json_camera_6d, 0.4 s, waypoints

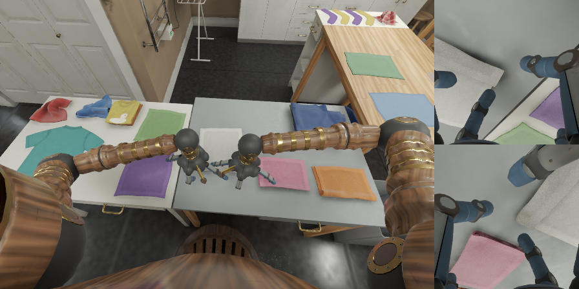R 115 139 841, 2 48 88, 31 -84 45, 59, tips 0 -40 179, 143 0 160, 0 39 179, -146 0 157. L -98 121 851, 1 48 88, -31 84 -45, 60, tips 0 40 179, 145 0 159, 0 -40 179, -146 0 157. Base. Head 5 58. Camera 1672, 0 -53 -85
{"right": {"position": [0.115, 0.139, 0.841], "rotation": [-0.951, -0.260, 0.165, 0.307, -0.839, 0.449], "gripper": 0.059, "thumb": [0.000, -0.040, 0.179], "index": [0.143, 0.000, 0.160], "middle": [0.000, 0.039, 0.179], "ring": [-0.146, 0.000, 0.157]}, "left": {"position": [-0.098, 0.121, 0.851], "rotation": [0.950, 0.269, -0.160, -0.313, 0.836, -0.451], "gripper": 0.060, "thumb": [0.000, 0.040, 0.179], "index": [0.145, 0.000, 0.159], "middle": [0.000, -0.040, 0.179], "ring": [-0.146, 0.000, 0.157]}, "base": [0.000, 0.000, 0.000], "head": [0.087, 1.013]}

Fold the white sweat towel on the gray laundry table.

{"right": {"position": [0.134, -0.005, 0.906], "rotation": [-0.960, -0.237, 0.150, 0.280, -0.822, 0.495], "gripper": 0.059, "thumb": [0.000, -0.039, 0.179], "index": [0.147, 0.000, 0.157], "middle": [0.000, 0.040, 0.179], "ring": [-0.146, 0.000, 0.157]}, "left": {"position": [-0.088, -0.023, 0.917], "rotation": [0.957, 0.247, -0.150, -0.289, 0.819, -0.495], "gripper": 0.060, "thumb": [0.000, 0.040, 0.179], "index": [0.146, 0.000, 0.158], "middle": [0.000, -0.040, 0.179], "ring": [-0.146, 0.000, 0.157]}, "base": [0.000, 0.000, 0.001], "head": [0.085, 1.013]}
